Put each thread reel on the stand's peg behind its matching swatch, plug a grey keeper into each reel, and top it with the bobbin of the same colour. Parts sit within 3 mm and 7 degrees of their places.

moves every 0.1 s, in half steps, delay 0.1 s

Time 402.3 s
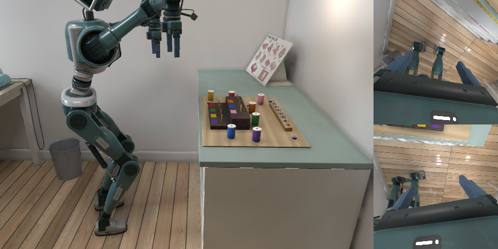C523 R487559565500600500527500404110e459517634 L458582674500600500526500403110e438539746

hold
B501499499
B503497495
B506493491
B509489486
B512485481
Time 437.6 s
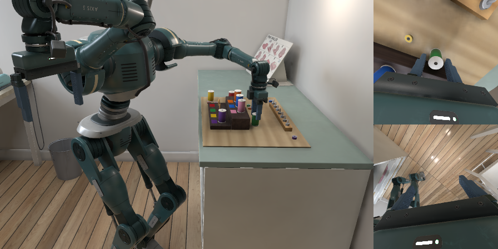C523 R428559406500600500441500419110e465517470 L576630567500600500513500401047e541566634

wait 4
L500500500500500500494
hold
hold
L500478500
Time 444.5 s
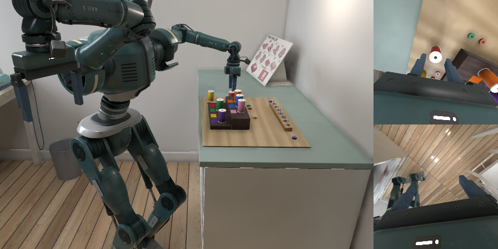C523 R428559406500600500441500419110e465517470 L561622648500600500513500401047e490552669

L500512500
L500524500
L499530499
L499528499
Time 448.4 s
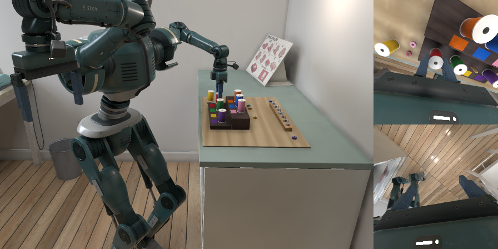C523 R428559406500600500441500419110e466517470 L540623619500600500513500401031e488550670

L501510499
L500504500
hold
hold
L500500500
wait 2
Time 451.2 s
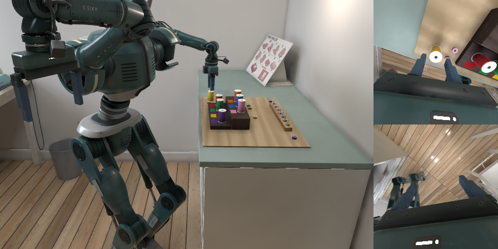C523 R428559406500600500441500419110e465517470 L533622652500600500513500401046e462549669

hold
L500512500
L501524499
L501530499
L500530500e507512502
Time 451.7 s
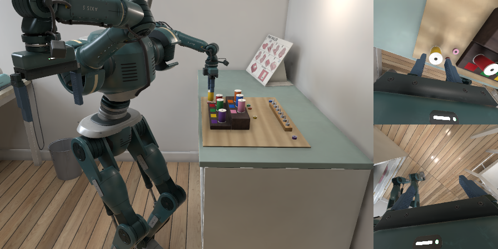C523 R428559406500600500441500419110e465517470 L533626651500600500513500401046e463549669

L500520500
L501512499500500500480
L500506500
hold
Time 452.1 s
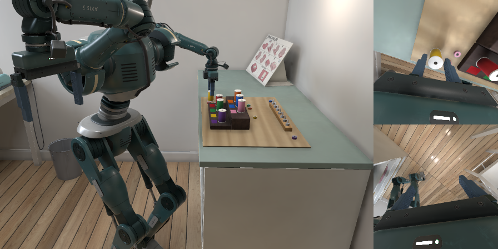C523 R428559406500600500441500419110e465517470 L533630651500600500513500401034e464551670

hold
L499480496
L501458489500500500493
L503436468e496490498
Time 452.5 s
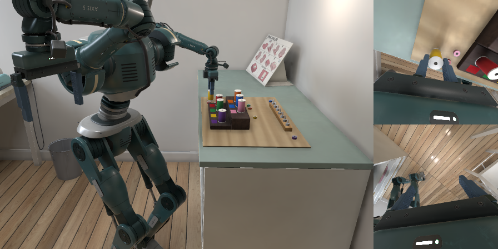C523 R428559406500600500441500419110e465517470 L533626650500600500513500401033e463549670

L504428445e506492500
L508432425e520490504
L508442414e539494505
L509454408
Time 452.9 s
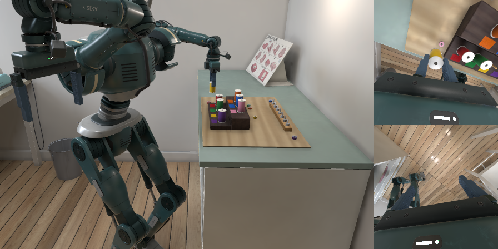C523 R428559406500600500441500419110e465517470 L534612636500600501513501401033e467548670

L509462403
L510472401
L511480399
L509490397
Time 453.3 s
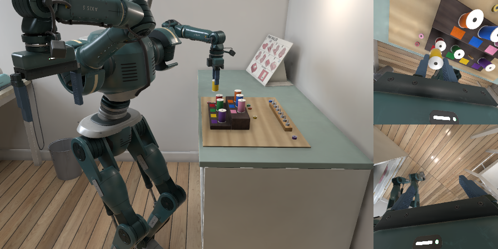C523 R428559406500600500441500419110e465517470 L536605618500600501513501401033e479548670

L511500399e610524481
L509512403
L510520410
L508526423
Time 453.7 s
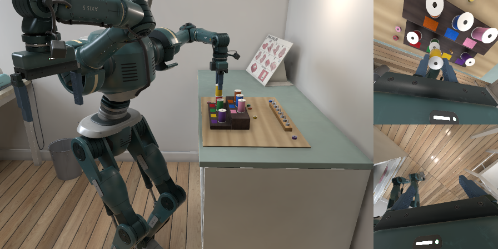C523 R428559406500600500441500419110e465517470 L538606597500600500513501401033e502551666

L507530437
L505528458
L503522473
L501512486
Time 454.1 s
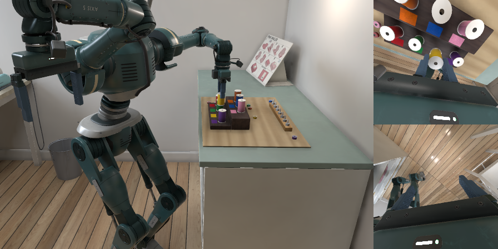C523 R429559406500600500441500419110e465517470 L539612585500600500513500401033e518555658

L500504494
hold
hold
L500508500
L501516499
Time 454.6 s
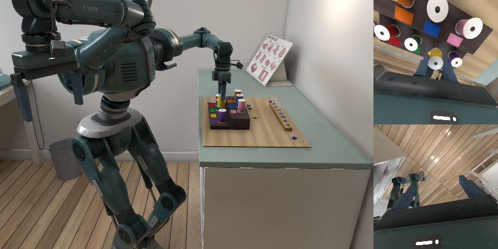C523 R428559406500600500441500419110e465517470 L539614584500600500513500401033e520556657

L501520499
L500520500
L500526500
L500532500
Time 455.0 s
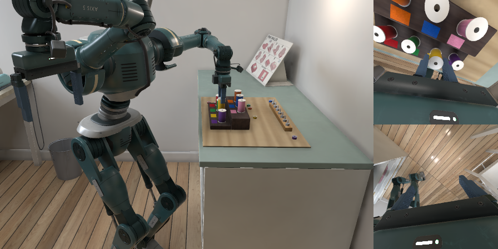C523 R428559406500600500441500419110e465517470 L539618584500600500513500401033e520556657

L500532500
L500528500
L500520500
L500512500
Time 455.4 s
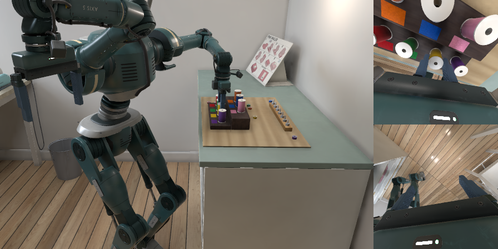C523 R428559406500600500441500419110e465517470 L539624584500600500513500401033e521557656

hold
L500502500
hold
hold
L500502500500500500514
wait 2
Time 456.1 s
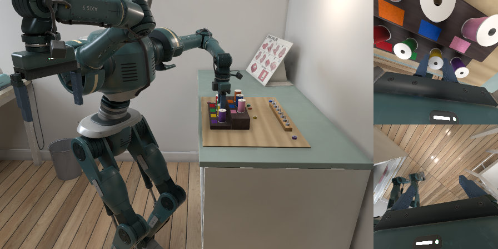C523 R428559406500600500441500419110e465517470 L539625584500600500513500401039e521557656

hold
L500486500
L500464500
L512438495
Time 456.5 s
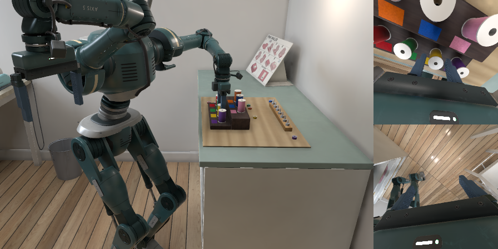C523 R428559406500600500441500419110e465517470 L539623584500600500513500401047e521557656

L532418487
L559424476500500500482
L585452466
L601482460
